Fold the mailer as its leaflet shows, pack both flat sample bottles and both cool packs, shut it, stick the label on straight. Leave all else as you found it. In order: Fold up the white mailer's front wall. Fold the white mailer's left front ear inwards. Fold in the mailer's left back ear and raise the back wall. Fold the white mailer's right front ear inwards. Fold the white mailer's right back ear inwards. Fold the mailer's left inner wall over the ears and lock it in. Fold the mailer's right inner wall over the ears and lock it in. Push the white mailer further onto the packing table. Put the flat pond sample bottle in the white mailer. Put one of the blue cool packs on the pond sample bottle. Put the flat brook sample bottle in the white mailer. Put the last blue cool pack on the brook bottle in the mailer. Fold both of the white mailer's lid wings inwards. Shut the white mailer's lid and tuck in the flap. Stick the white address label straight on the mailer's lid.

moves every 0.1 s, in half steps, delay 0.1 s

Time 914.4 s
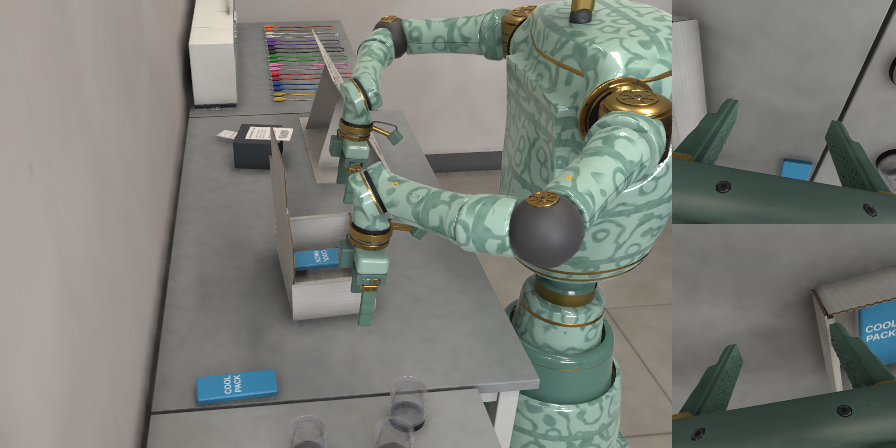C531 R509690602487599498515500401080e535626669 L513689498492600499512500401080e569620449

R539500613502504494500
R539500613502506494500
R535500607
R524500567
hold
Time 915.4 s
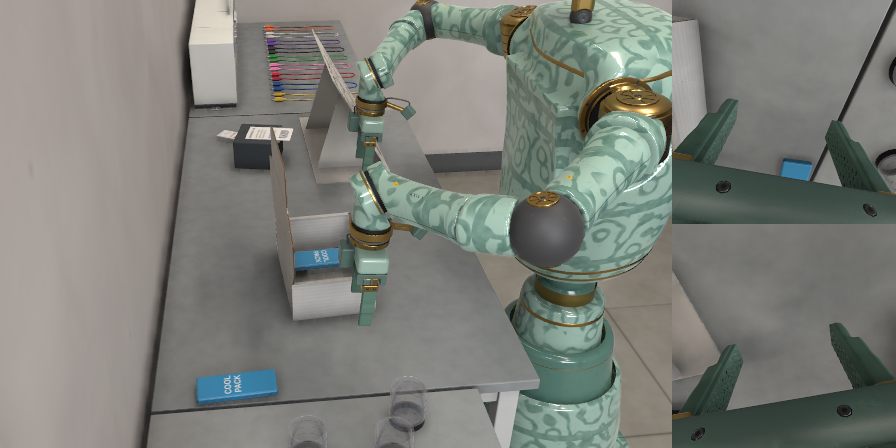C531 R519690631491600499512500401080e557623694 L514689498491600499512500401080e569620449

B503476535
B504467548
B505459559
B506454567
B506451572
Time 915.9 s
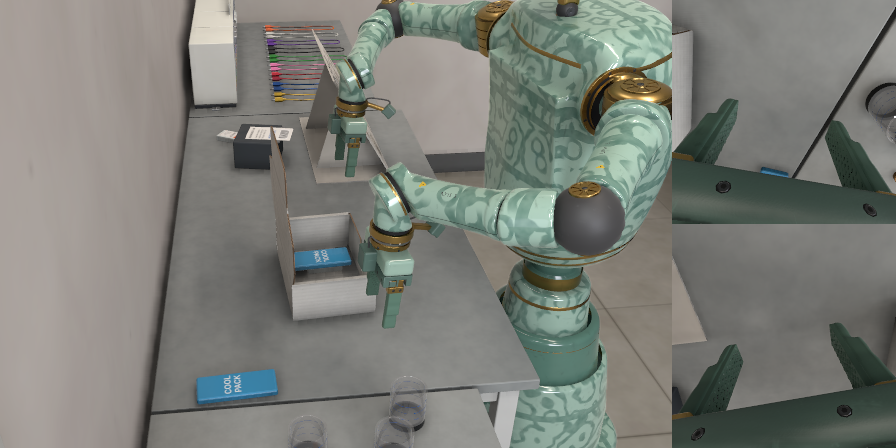C531 R507689628491600498528500404080e537623697 L523689496492600498528500404080e583620455

B506450573
B507450572
B506453567
B505459560
B504467549
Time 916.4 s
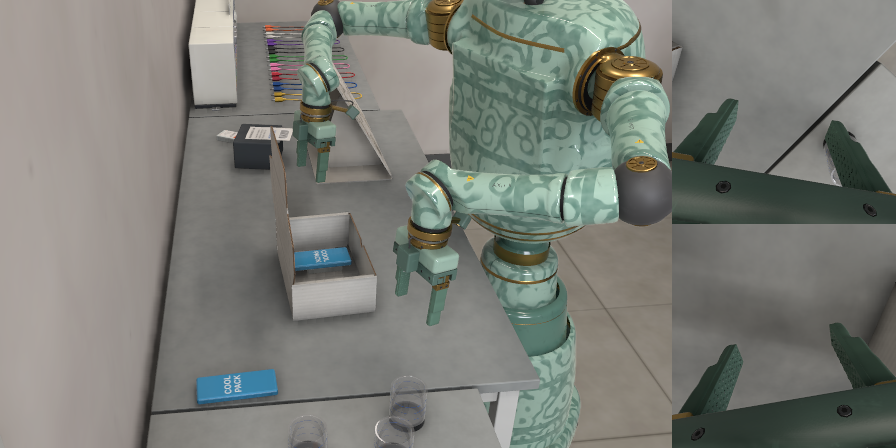C531 R488690621492600495552500414080e499623695 L538689497493600496552500415080e608620474

B503476536
R501498498 B501485522
hold
hold
hold
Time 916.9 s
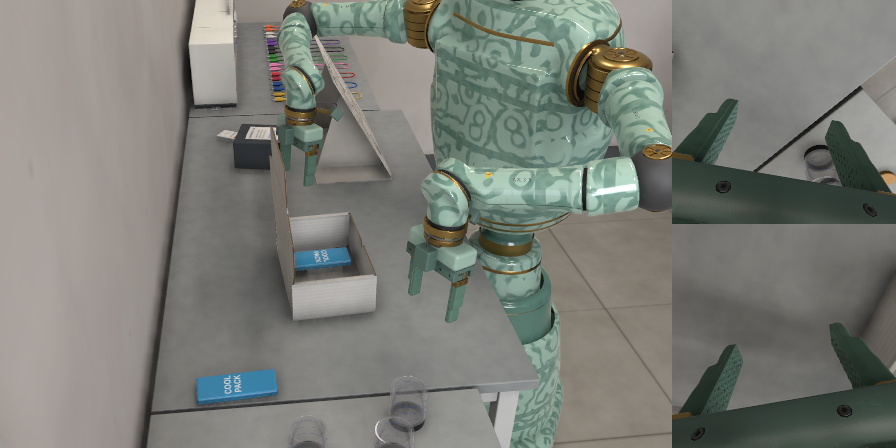C531 R482690616493600495560500420080e483623690 L544689499493600495560500420080e617620484

hold
hold
hold
hold
R472494539499512502500
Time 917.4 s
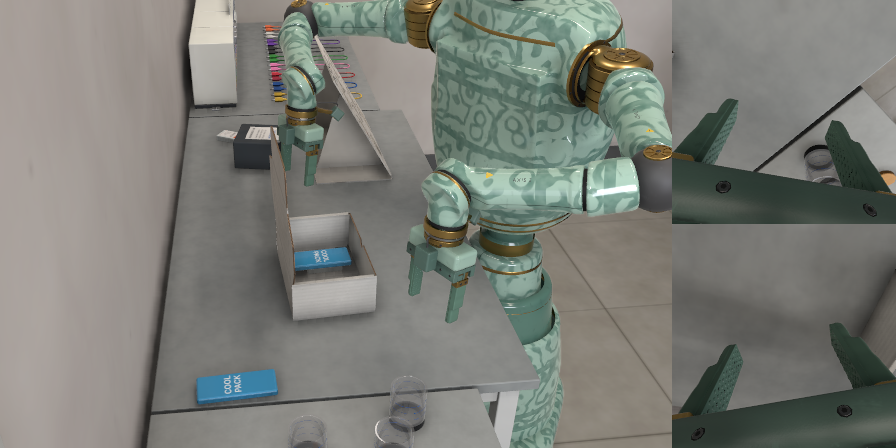C531 R482689616492600495560500420080e484623690 L544689498493600495560500420080e616620483

R443488580499524502500
R432486600499530502500
R432486600501530503500
R435488599501530503500
R440490602501530503500
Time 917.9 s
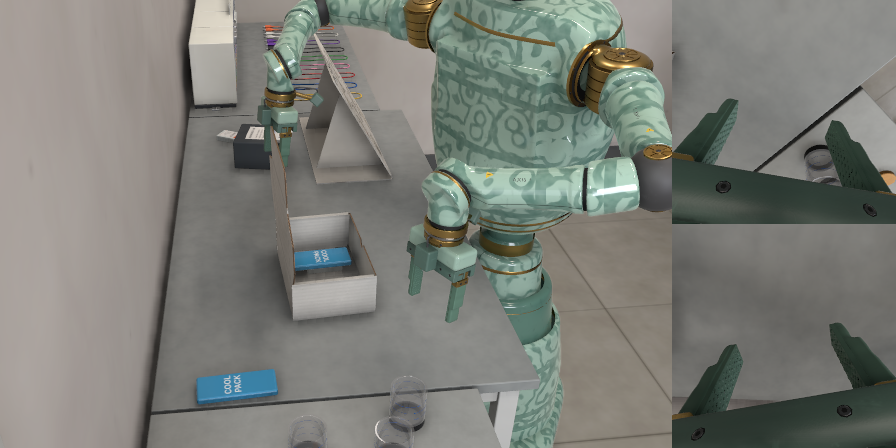C531 R467686638490599496540501408080e492619706 L544689498493600495560500420080e616620483

R446490607501530503500
R452490608500530504500
R458494611500530504500
R461494613501530503500
R462494611501530503500
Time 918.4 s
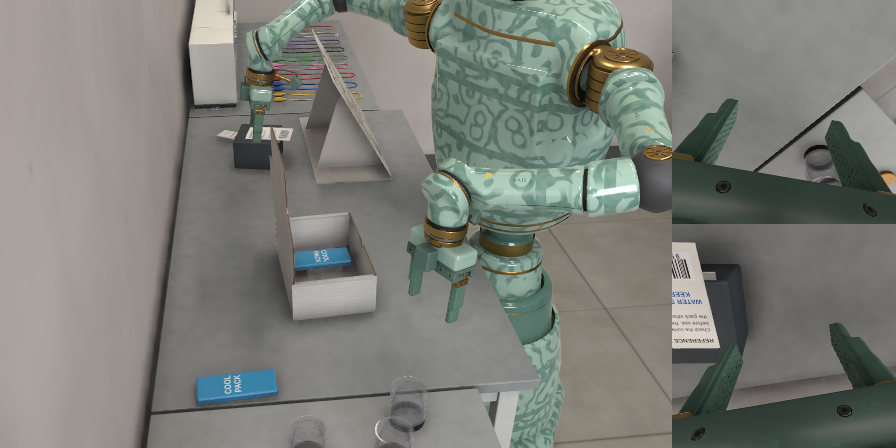C531 R454685667486599499513501401080e506613719 L544689498493600495560500420080e617620483

R462494611501530503500e536496526
R464498612501530503500
R464504612499530502496
R467516612501532503500
R468528608500532504500
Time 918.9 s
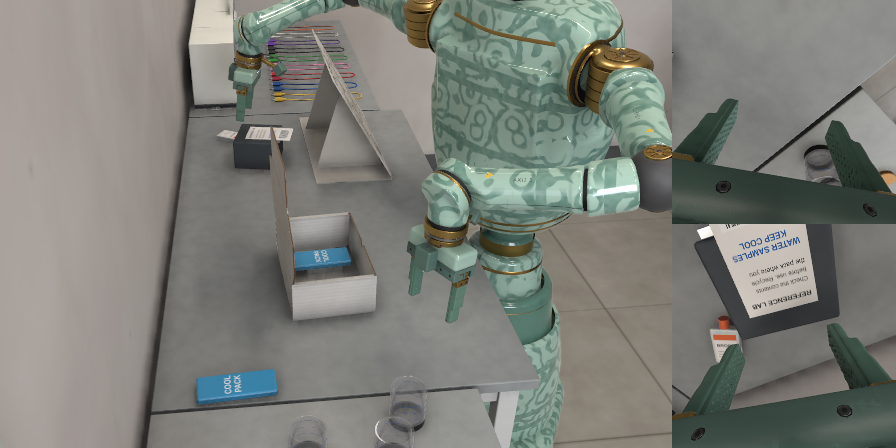C531 R444685697485599503485500401076e514611725 L544689498493600495560500420080e617620483

R471544603500530504500
R476552594501528503500
R486536559502518501500
hold
hold
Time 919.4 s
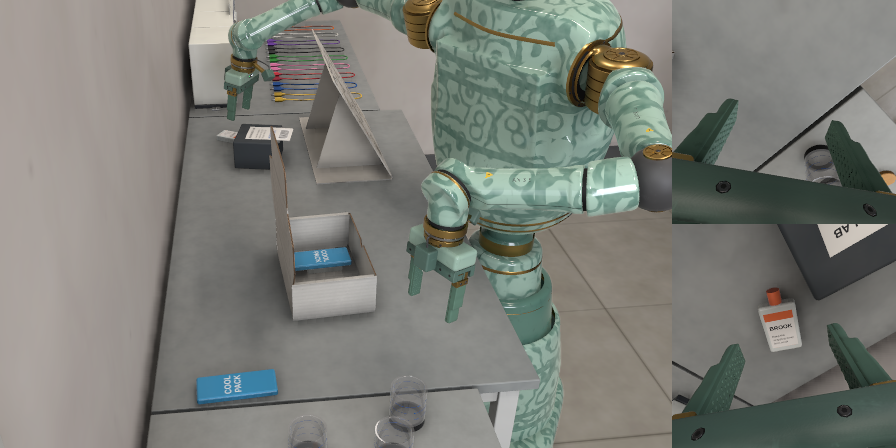C531 R438694719484599506463500407076e513612724 L544689498493600495560500420080e617620483

hold
R500500500
hold
R493518505
R478552515500504500500
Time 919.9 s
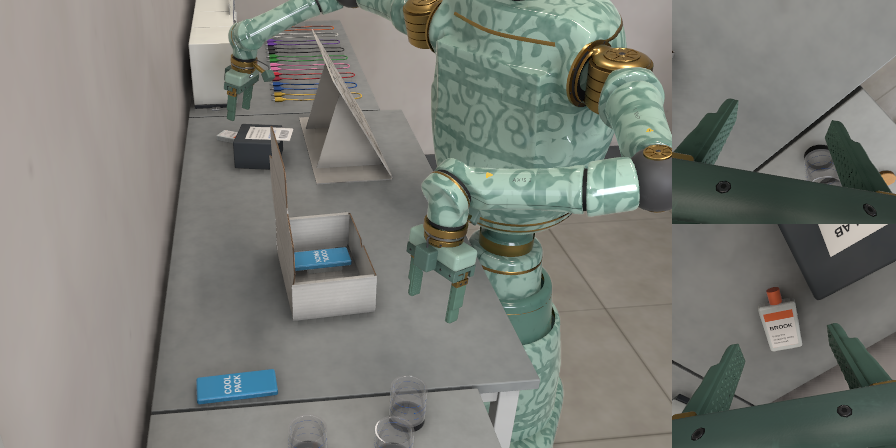C531 R438694719484599506463500407076e513612724 L544689498493600495560500420080e616620483

R471580520500506500500
R472590519
R482572513
R492542507
R499516502
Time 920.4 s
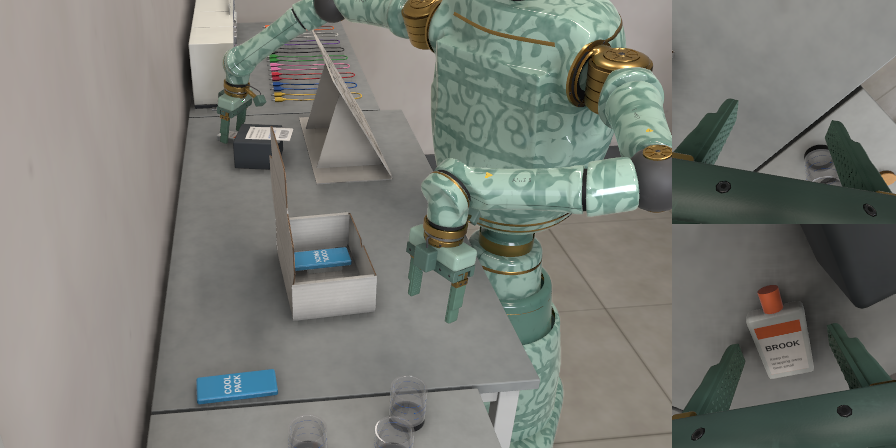C531 R432713723485599507461500408076e501619715 L544689498493600495560500420080e616620483

R500504500
hold
R500500500
R500500500499500502466
hold
hold
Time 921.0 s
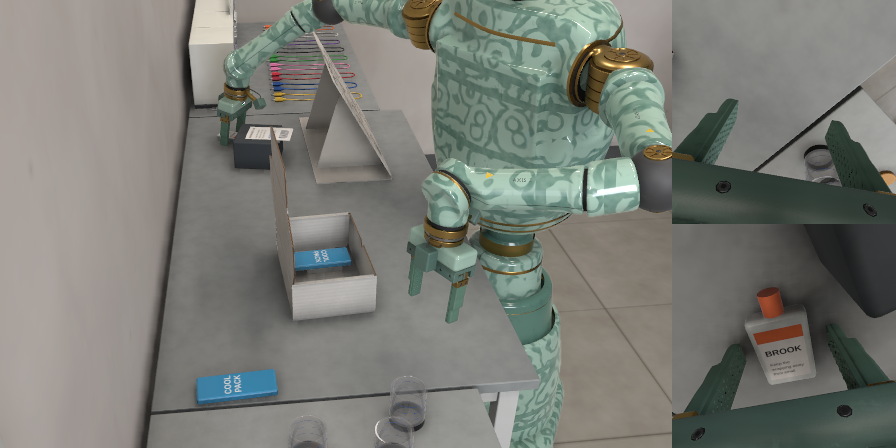C531 R432714724484598507461500408074e500620714 L544689498493600495560500420080e616620483

hold
hold
R500500500500500500495
hold
hold
R504450493500498500500 L477476467
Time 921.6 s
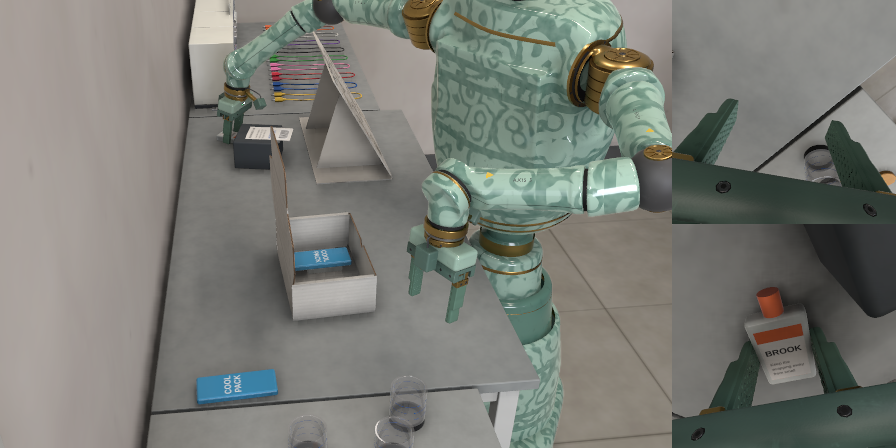C531 R432714724484598507461500408046e500620714 L544689498493600495560500420080e616620483

R509400484500496500500 L453450436
R518382471500494500500 L445438422
R528396454500490500500e551476539 L447440421
R539430428500488500500e543488530 L445442422
R552466405498488499500e532492520 L448446428
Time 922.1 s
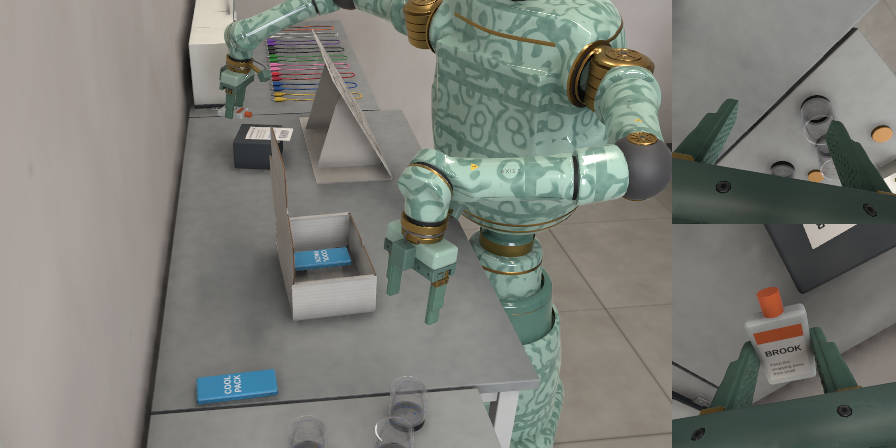C531 R436692715483598506467500406046e511613723 L532676481493600496560500420080e609616484

R558488393499490497500e518492510 L468464455
R560496389501490498500e504494502
R560496389500490500500e496500498
R560496389498490499500e489504494
R559498391498490499500
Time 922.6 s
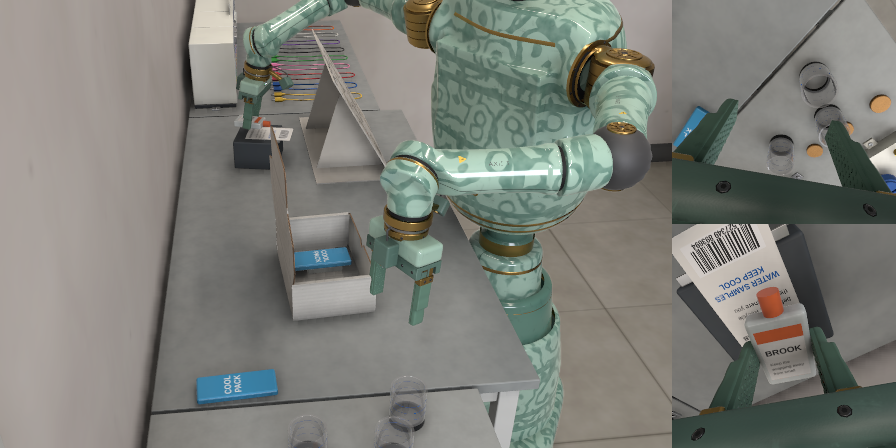C531 R451689686482598505476501403046e515611725 L526670473493600495560500420080e602613486

R559500391498490499500
R560500389498490499500
R560498389498490499500
R558498390501490498500
R558498390501490498500
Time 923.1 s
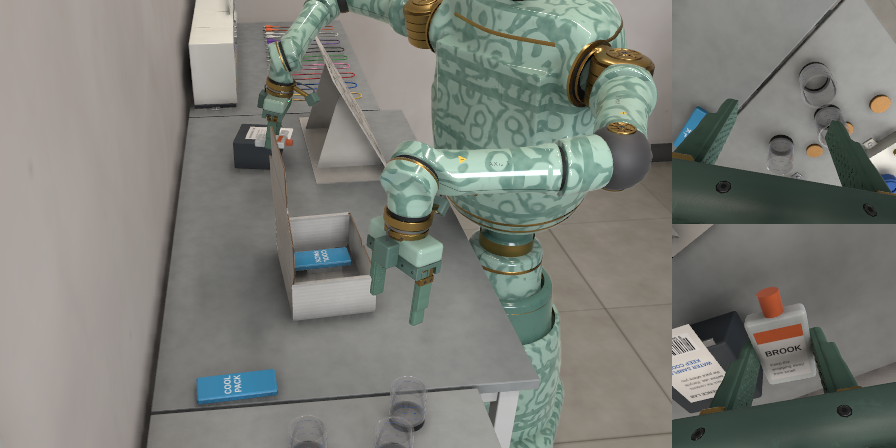C531 R467689657482598503485500401046e506614720 L526670473493600495560500420080e602613486

R558498390498490499500
R559498391498490499500e435522423
R558498393500490500500
R557496392500490500500
R556498389498490499500
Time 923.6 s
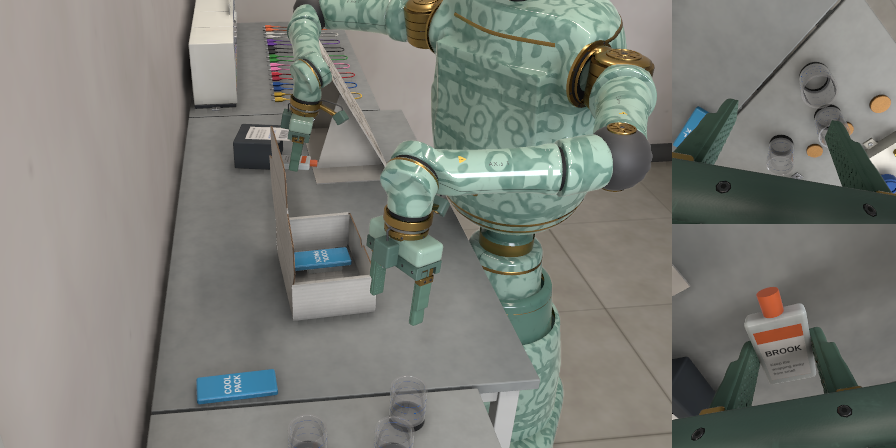C531 R482689628482598502494501400046e489620700 L526670473493600495560500420080e602613486

R551498389498488499500
R543498387500488500500
R535498382500490500500
R525498379498490499500
R519500378497490501500
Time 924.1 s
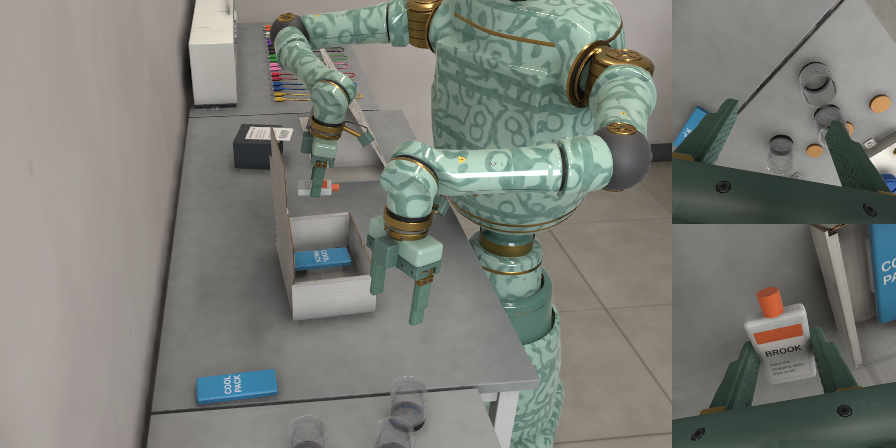C531 R493689597483598501504501400046e477624666 L526670473493600495560500420080e602613486

R514500378497490501500
R511498379497490501500
R510498378498488499500
R510500378498488499500
R512500377497490501500
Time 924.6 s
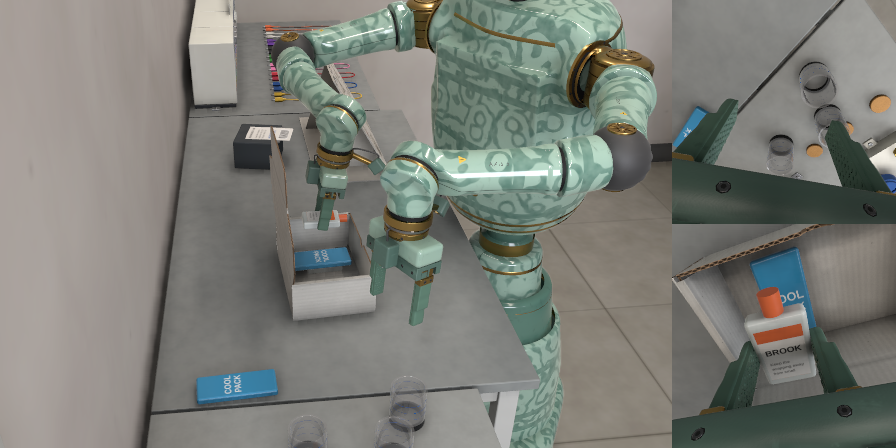C531 R496689564483599499513501401046e480626635 L526670473493600495560500420080e602613486

R510498385497490501500
R507498429
hold
R497500501
hold
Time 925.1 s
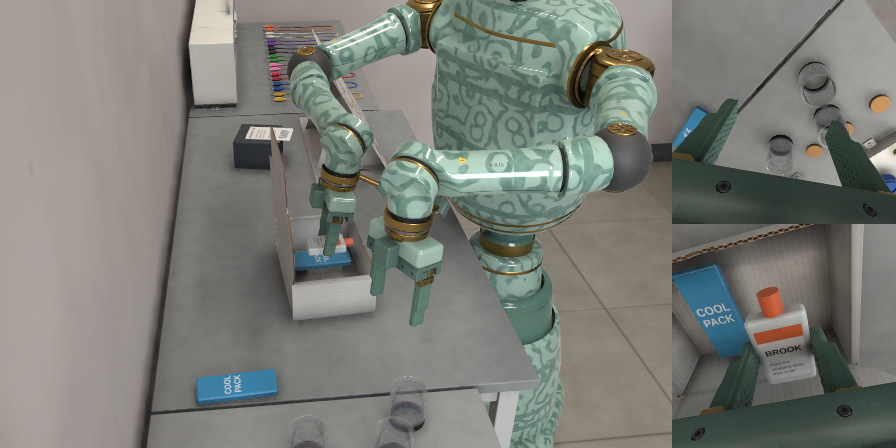C531 R498689545483598497519501402046e490627615 L526670473493600495560500420080e602613486

R497506501
R491538500
R486572501
R490590501
R497586501
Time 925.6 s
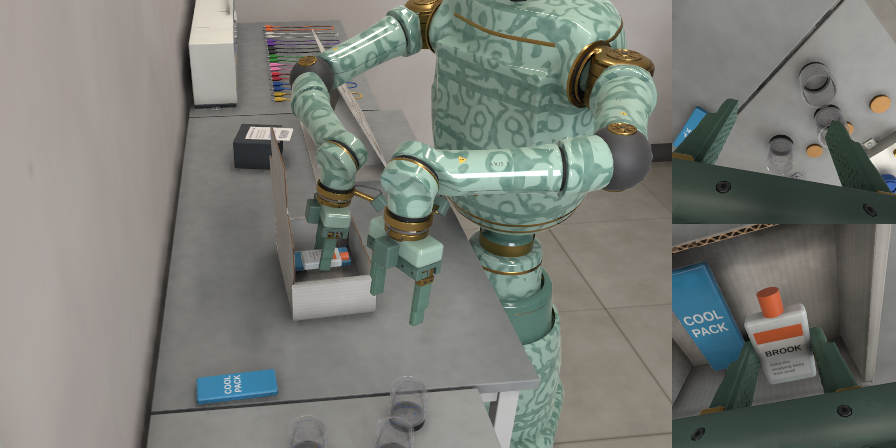C531 R496697545483599498519501402046e491632616 L526670473493600495560500420080e602613486

R502568501
R502546501
R502526501
R500516500499498502511
hold
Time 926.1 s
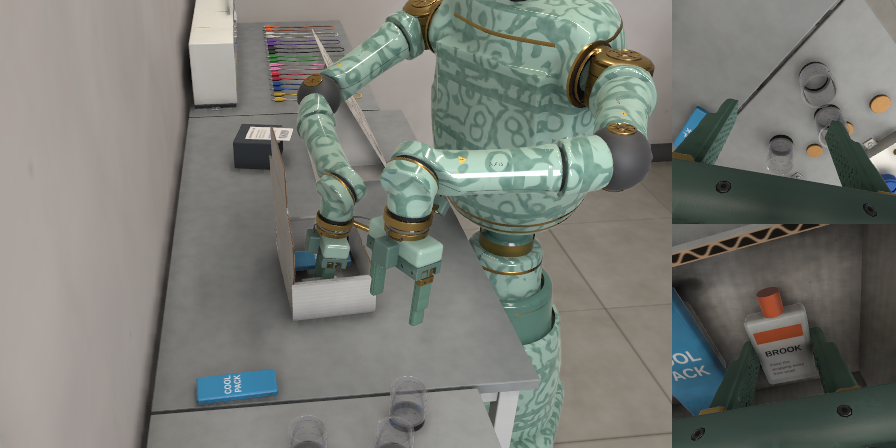C531 R496714545483598497519500402046e495642615 L526670473493600495560500420080e602613486

R501502503500500500500
hold
hold
hold
R508454502
R516408504
